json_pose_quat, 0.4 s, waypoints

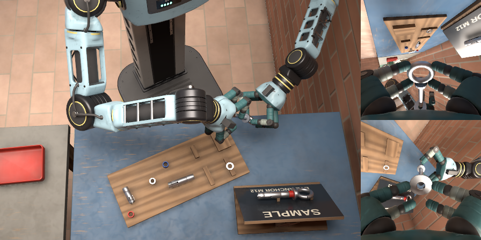R 454 -13 239, 9 56 -82, -38 78 50, 32, tips 19 -24 109, 19 24 109, -19 16 106, -19 -17 106. L 451 39 133, 26 -86 -44, 96 17 24, 32, tips 19 24 109, 19 -24 110, -19 -21 110, -19 21 109. Base. Camera 708 -297 1228, -30 15 -94, 44 90 0
{"right": {"position": [0.454, -0.013, 0.239], "rotation": [0.097, -0.171, 0.939, 0.283], "gripper": 0.032, "thumb": [0.019, -0.024, 0.109], "index": [0.019, 0.024, 0.109], "middle": [-0.019, 0.016, 0.106], "ring": [-0.019, -0.017, 0.106]}, "left": {"position": [0.451, 0.039, 0.133], "rotation": [0.464, 0.590, 0.610, -0.255], "gripper": 0.032, "thumb": [0.019, 0.024, 0.109], "index": [0.019, -0.024, 0.110], "middle": [-0.019, -0.021, 0.110], "ring": [-0.019, 0.021, 0.109]}, "base": [0.000, 0.000, 0.000]}

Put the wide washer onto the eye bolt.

{"right": {"position": [0.458, 0.006, 0.214], "rotation": [0.093, -0.172, 0.937, 0.290], "gripper": 0.017, "thumb": [0.019, -0.019, 0.107], "index": [0.019, 0.018, 0.106], "middle": [-0.019, 0.016, 0.105], "ring": [-0.019, -0.018, 0.106]}, "left": {"position": [0.451, 0.039, 0.134], "gripper": 0.017, "thumb": [0.019, 0.013, 0.103], "index": [0.019, -0.006, 0.098], "middle": [-0.019, -0.008, 0.102], "ring": [-0.019, 0.007, 0.099]}}
